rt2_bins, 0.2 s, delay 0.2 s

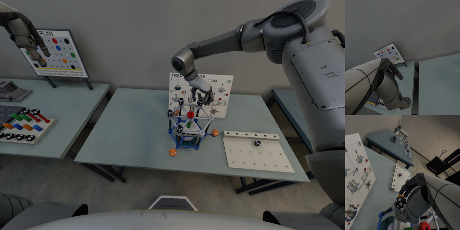R 616 -132 1036, -1 -1 -100, -34 -94 1, 45, tips 14 20 134, 26 81 135, 7 82 135, -11 43 70. L 503 418 1312, 0 0 -100, -87 -49 0, 35, tips 13 -16 134, 16 -87 136, 7 -47 80, -11 -43 71. Base. Camera 133 5 1486, 64 2 -77, 3 -100 0

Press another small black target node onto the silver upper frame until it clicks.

0 122 110 137 128 128 131 147 128 128 128 128 128 128 128 128 128 128 128 128 128 128 128 128 128 128 169 128 128 128 128 128 128 128 128 128 128 128 128 128 128 128
